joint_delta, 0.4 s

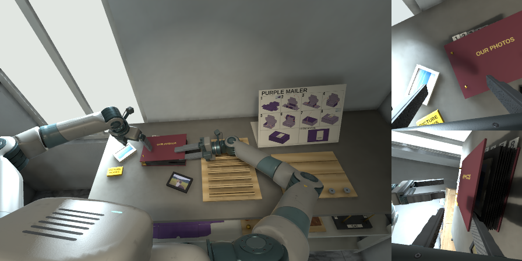R joints 45 44 -63 87 141 -44 0, 630 -84 86, 13 97 -20, -3 -20 -98, 53. L joints 90 30 -99 94 79 -70 -136, 694 116 113, 23 -10 -97, -39 -92 0, 128. Torso joints 732. Base. Camera 19 -142 907, 67 -3 -74, -12 -99 -6

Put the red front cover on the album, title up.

R487536513508522475480499 L500500500500500500500501 B500500500
